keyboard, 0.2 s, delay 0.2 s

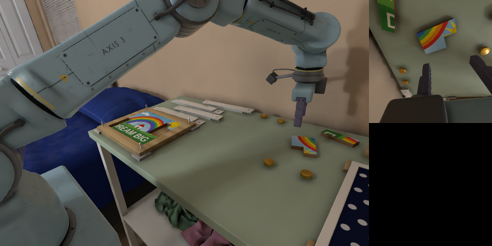R 302 242 524, 0 100 0, -56 0 -83, 65. Base. Camera 341, -4 42 91, 100 10 0

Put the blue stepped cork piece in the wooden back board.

> d2 s1
